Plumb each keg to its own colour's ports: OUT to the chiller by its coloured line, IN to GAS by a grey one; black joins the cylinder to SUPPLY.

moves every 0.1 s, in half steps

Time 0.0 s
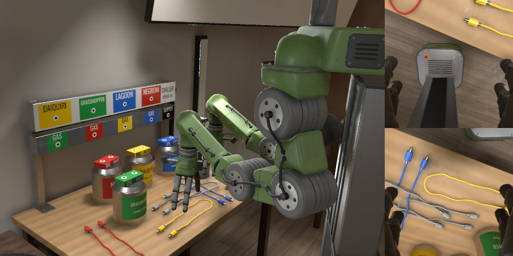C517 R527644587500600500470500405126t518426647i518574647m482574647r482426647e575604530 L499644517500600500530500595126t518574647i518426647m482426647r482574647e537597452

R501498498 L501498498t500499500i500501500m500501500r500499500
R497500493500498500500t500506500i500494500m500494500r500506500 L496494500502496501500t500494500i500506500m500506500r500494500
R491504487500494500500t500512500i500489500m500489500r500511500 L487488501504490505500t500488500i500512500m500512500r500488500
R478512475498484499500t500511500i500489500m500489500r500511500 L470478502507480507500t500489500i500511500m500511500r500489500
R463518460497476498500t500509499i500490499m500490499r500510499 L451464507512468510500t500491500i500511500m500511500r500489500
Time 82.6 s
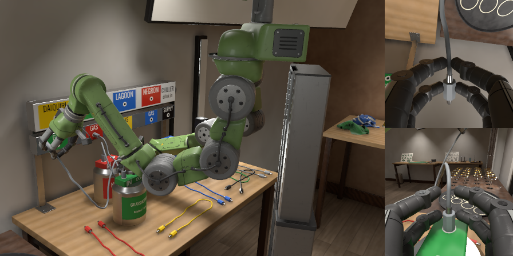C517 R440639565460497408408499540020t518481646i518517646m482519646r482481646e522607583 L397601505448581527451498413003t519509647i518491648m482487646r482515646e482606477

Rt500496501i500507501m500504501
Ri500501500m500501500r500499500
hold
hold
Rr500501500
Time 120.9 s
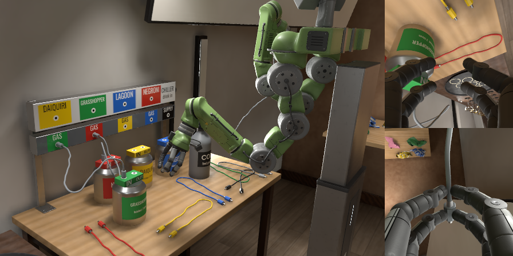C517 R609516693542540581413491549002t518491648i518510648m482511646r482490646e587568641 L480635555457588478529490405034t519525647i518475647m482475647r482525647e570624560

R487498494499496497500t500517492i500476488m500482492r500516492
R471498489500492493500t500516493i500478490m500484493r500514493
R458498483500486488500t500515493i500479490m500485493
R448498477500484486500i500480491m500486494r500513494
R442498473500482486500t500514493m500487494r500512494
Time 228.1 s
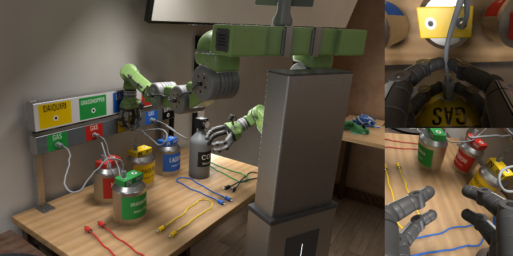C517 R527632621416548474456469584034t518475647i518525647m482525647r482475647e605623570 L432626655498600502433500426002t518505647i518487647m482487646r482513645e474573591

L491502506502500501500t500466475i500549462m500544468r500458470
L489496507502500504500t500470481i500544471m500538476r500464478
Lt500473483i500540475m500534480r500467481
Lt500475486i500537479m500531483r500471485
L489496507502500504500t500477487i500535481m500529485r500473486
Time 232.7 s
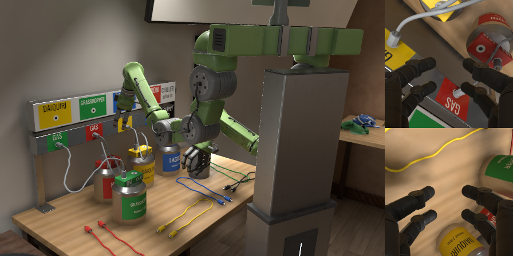C517 R504659607458586471435449443034t518475647i518525647m482525647r482475647e590625580 L425613625472592527504529404034t518525646i518476646m482475646r482525646e483604564

R472532480530448498500 L496488446521464504500
R472532480528448496500 L499486445521464504500
R471530479527448495500 L503484446522464502500
R472530477527448495500 L506480445523466500500
R473530479525448494500 L507478443525466502500
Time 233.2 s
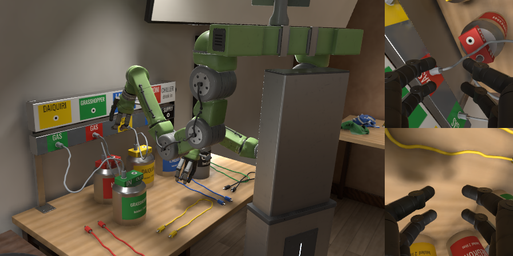C517 R496668602474594478471471409034t518475647i518525647m482525647r482475647e580624581 L425609611459584535532549419034t518525646i518476646m482475646r482525646e488613553

R473530479526446493500 L510476443525466502500
R472528477523446493500 L515474443525466502500
R473526476521446492500 L517470442525466502500
R475522475521446492500 L520468442527468503500
R478520475520446491500 L523466441528470501500
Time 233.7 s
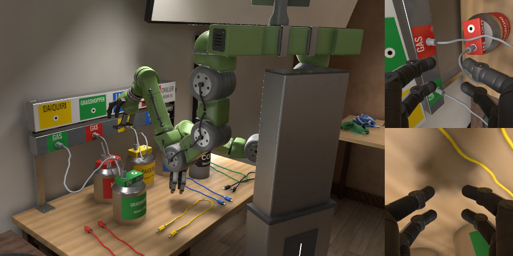C517 R488676596490599490519492402034t518475647i518525647m482525647r482475647e569621580 L427601596446574540553567447034t518525646i518476646m482475646r482525646e494619544

R480516476517450492500 L524468447525474502500
R482512479514458492500 L522470454522476502500
R488508485510470495500 L516478467516482501500
R496504491507482497500 L510486480510490499500
R500500496503492499500 L508492491
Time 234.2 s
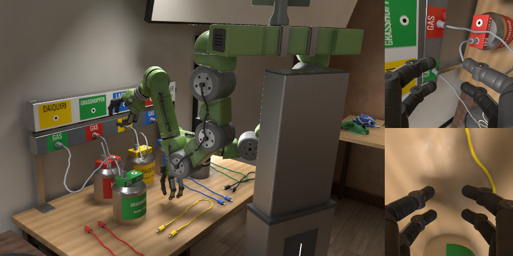C517 R484679591499600499551500414034t518475647i518525647m482525647r482475647e561618577 L431595585438566542560575471034t518525646i518476646m482475646r482525646e498622539

hold
hold
L503498499
hold
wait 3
L504498500
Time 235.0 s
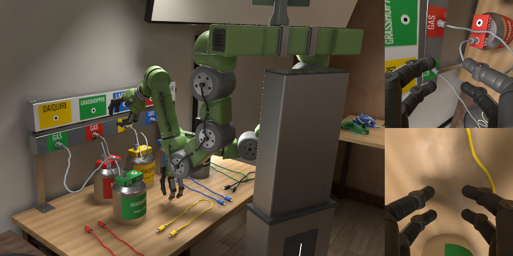C517 R484679591499600499552500414034t518475647i518525647m482525647r482475647e561618577 L432594585438566542560575471034t518525646i518476646m482475646r482525646e498622539

hold
hold
hold
B499499504
B495496515
B490492530
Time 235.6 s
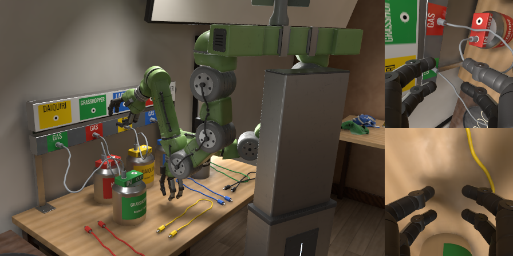C517 R484679590499600499553500415034t518475647i518525647m482525647r482475647e561618577 L431595583437566541561575472034t518525646i518476646m482475646r482525646e499622537

B486488545
B483484557
B480481566
B479480571
B479480571
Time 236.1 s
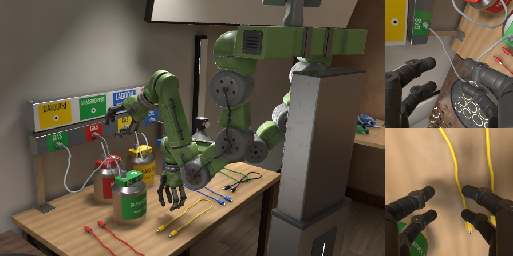C517 R485679565499600499570500429034t518475647i518525647m482525647r482475647e564618570 L436594547430566527565575486034t518525646i518476646m482475646r482525646e511622518

B481482566
B483484559
B486487548
B490491533
B495496517
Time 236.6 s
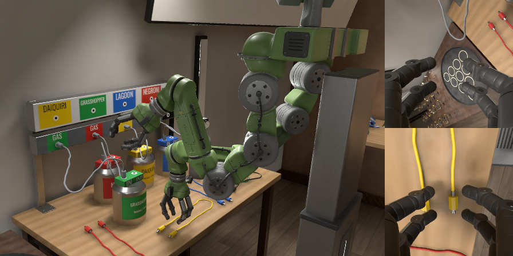C517 R491679544499600499583500444034t518475647i518525647m482525647r482475647e566618564 L446594517426566512566575499034t518525646i518476646m482475646r482525646e525622503

hold
hold
hold
hold
hold
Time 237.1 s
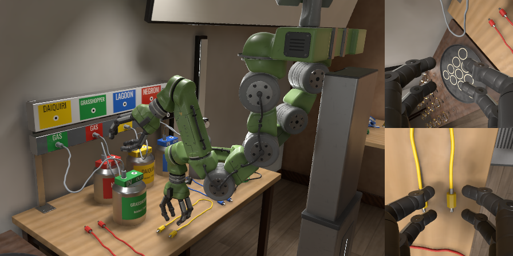C517 R490679544499600499583500444034t518475647i518525647m482525647r482475647e566618564 L445595516426566511567575499034t518525646i518476646m482475646r482525646e526622502

R506502499m500499500r500501500
R507524497t500501500i500499500m500498499r500502499
R508546495500502500500t500505499i500492498m500491498r500509498
R507552497t500502500i500498500m500497500r500503500
R503542499t500503499i500496499m500496499r500504499
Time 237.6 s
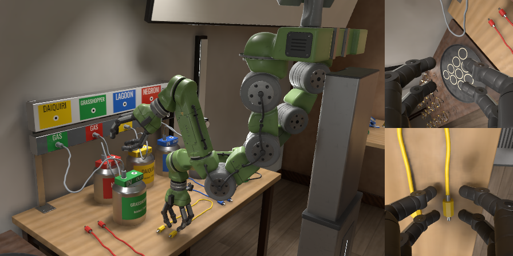C517 R492687543500600499583500444027t518478646i518520646m482520646r482480646e567619563 L446594516426566511566575499034t518525646i518476646m482475646r482525646e526622502

R504530500t500509497i500488496m500489496r500511496
R504520500t500501500i500498500m500498500r500502500
R503510499i500504502m500505502r500496502
Rm500508503r500493503
Rt500498501m500505501
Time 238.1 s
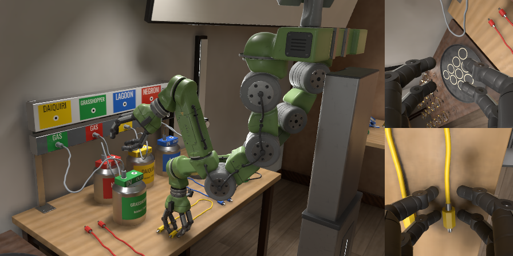C517 R492692543499600499583500444023t518479646i518519646m482520646r482480646e566619563 L446594516426566511566575499034t518525646i518476646m482475646r482525646e526622502

Rt500501501i500499501m500498500r500502500
Rt500504500i500496500m500495500r500505500
Rt500505500
Rt500505500i500495500m500495500r500505500
R503502502t500504500i500496500m500495500r500505500
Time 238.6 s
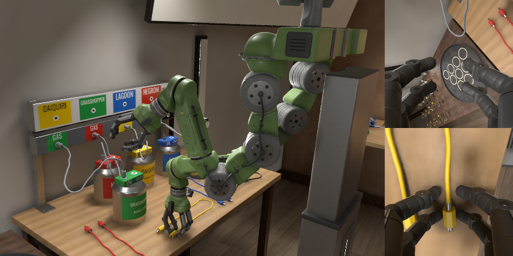C517 R492692543499600499583500444016t518484646i518516646m482517647r482484647e566619563 L446594516426566511566575499034t518525646i518476646m482475646r482525646e526622502

Rt500505500i500496500m500495500r500505500
Rt500505500i500495500m500500499r500500499
Rt500505500m500500499r500500499
Rt500505500i500495500
Rt500505500i500496500
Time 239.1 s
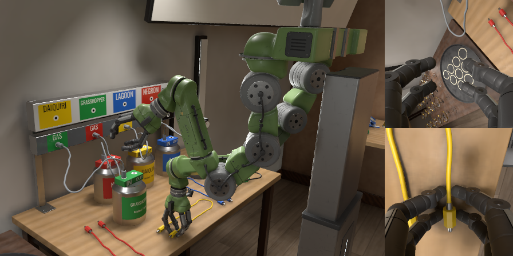C517 R491692543499600499583500444004t518490647i518511647m482517647r482484647e566619563 L446594516426566511566575499034t518525646i518476646m482475646r482525646e526622502

Rt500505500i500495500
Rt500506499i500494499
Rt500507499i500493499
Rt500506498i500493498m500496499r500504499
Rt500512494i500484493m500486495r500514495
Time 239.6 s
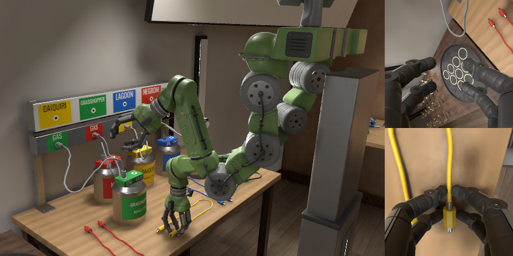C517 R491692543499600499583500444003t518491648i518511648m482517647r482484647e566619563 L446594516426566511566575499034t518525646i518476646m482475646r482525646e526622502

Rt500518490i500475487m500478490r500522490
Rt500520489i500473485m500476489r500523489
R504504500t500520490i500473486
Rm500477490
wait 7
R504492500 L497508505498500496500
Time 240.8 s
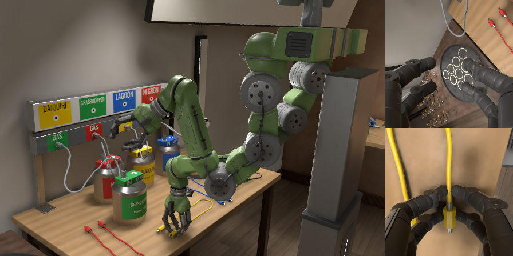C517 R491692543499600499583500444002t518492648i518510648m482515646r482487646e566619563 L446594516426566511566575499034t518525646i518476646m482475646r482525646e526622502

R503474499 L494522510497502489500
R501444498 L496544521496506481500
R501418498 L505566529494508475500
R508400505501498503500 L525582535493510470500
R517390515501496510500e503498502 L544590535494512468500e542502498
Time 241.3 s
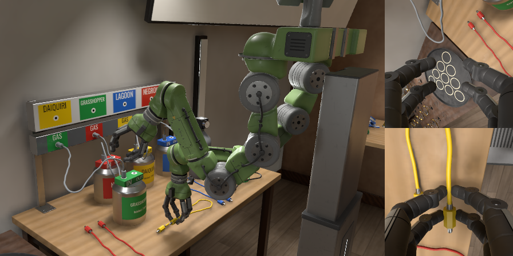C517 R492676543498600499583501444002t518492648i518510648m482515646r482487646e568619564 L447609522441580512579560492034t518525646i518476646m482475646r482525646e527622503

R537402535502492523500 L560588536493512470500
R559418553503488533500e547522515 L569584536493514470500e559496490
R574428566507488535500e549524516 L568582543492516471500e551490490
R577430569508490536500 L564582549492520471500
R578434568508492533500 L554582557489522472500
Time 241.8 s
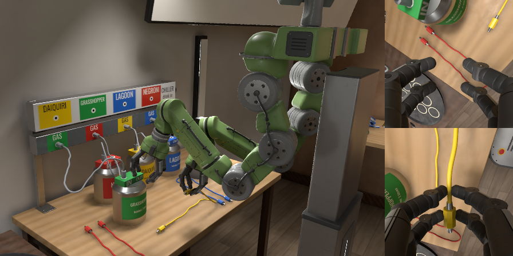C517 R506654557472596501584526452002t518492648i518510648m482515646r482487646e591628571 L464633533467593512591535477034t518525646i518476646m482475646r482525646e541621501

R572434566509494527500 L548580563489524472500
R561442557511496521500 L548580570486526473500
R551452546509498515500 L548578570485528474500
R536468530506498509500 L550578567486528477500
R521482516504500505500 L551580558487526480500
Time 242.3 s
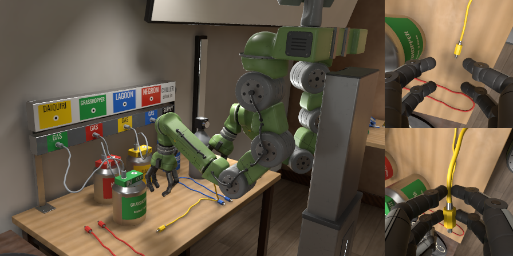C517 R520640570455589506579544458002t518492648i518510648m482515646r482487646e610630575 L477655551492600503587508452034t518525646i518476646m482475646r482525646e538622505

R508492505 L539580539491518487500
L522576518497510493500
L508558505
L503536499
L503516499
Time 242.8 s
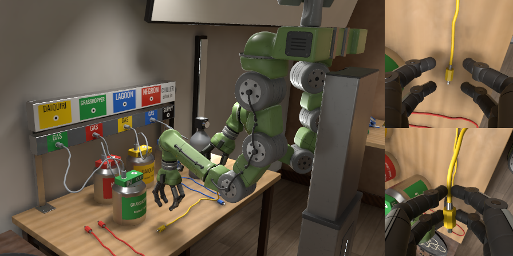C517 R520639571454588507579545458002t518492648i518510648m482515646r482487646e611629575 L483673556499600499583500444034t518525646i518476646m482475646r482525646e539627506

R503498499
L503498499500500500500
L501498498
hold
hold
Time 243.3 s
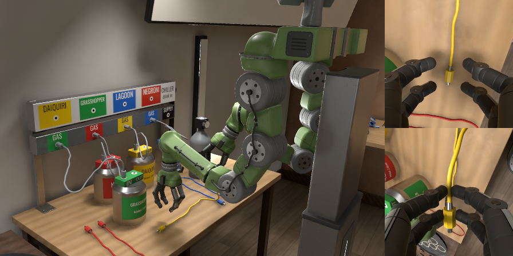C517 R520639571454588507579545458002t518492648i518510648m482515646r482487646e610629575 L483673556499600499583500444034t518525646i518476646m482475646r482525646e539627506

hold
L501498498
hold
L500498500
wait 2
L501500498
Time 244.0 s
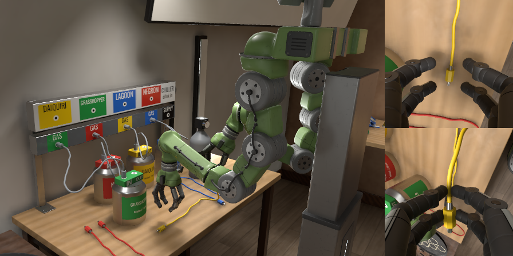C517 R520639571454588507579545458002t518492648i518510648m482515646r482487646e610629575 L482673556499600499583500444034t518525646i518476646m482475646r482525646e539627507

L498510492500504500500m500501500r500499500
L493530477500510500500t500495499i500506499m500507499r500493499
L491548473500512500500t500498500i500501500m500502500r500498500
L493562477500510500500t500497499i500504499m500504499r500496499
L497560486502506501500t500491497i500512496m500512496r500488496
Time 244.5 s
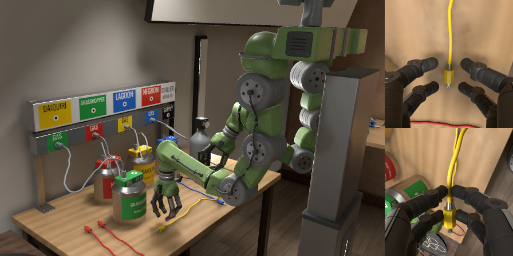C517 R520639571454588507579545458002t518492648i518510648m482515646r482487646e610629575 L481683552500600499579499438028t518522646i518478646m482479646r482521646e540629504

L499548494t500499500i500502500m500502500r500498500
L501536498t500495499i500507498m500508498r500492498
L503526499499500502500t500505502i500494502m500493502r500507502
L503516499i500494502r500506502
Lm500492502r500507502
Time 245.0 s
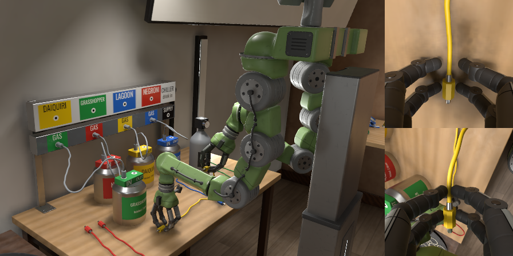C517 R521639571454588507579545458002t518492648i518510648m482515646r482487646e610629575 L480692551499600499578500437023t518520646i518481645m482481646r482519646e541630504

Lm500497501r500503501
Lt500499501i500501501m500502501r500498501
Lt500496501i500503501m500504501r500496501
Li500504500m500505500r500495500
Lt500494500i500505500m500506500r500494500
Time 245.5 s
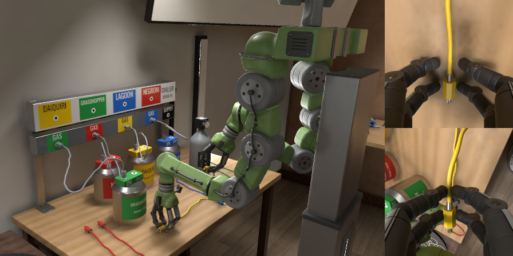C517 R521639571454588507579545458002t518492648i518510648m482515646r482487646e610629575 L480692551499600499578500437021t518519647i518482647m482482647r482518647e541630504

Lt500494500i500505500m500506500r500494500
Lt500494500i500505500m500506500r500494500
Lt500494499i500505500m500501499r500499499
Lt500494499i500505500
Lt500494500i500505500m500500499
